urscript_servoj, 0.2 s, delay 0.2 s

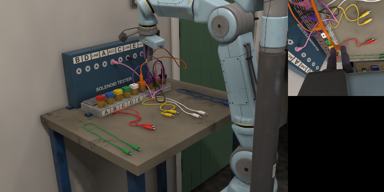R joints -10 8 -11 82 -33 96 71, 510 -16 209, 19 -10 -98, -96 17 -20, 11. Torso joints 295. Camera -374 836 504, 69 -64 -34, -70 -72 -5
servoj([-0.1802, 0.1318, -0.2005, 1.4285, -0.5774, 1.6682, 1.2422])
rq_move(215)
set_torso([0.295])

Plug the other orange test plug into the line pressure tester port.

servoj([-0.2650, 0.1532, -0.2145, 1.4040, -0.4217, 1.3559, 2.0198])
rq_move(255)
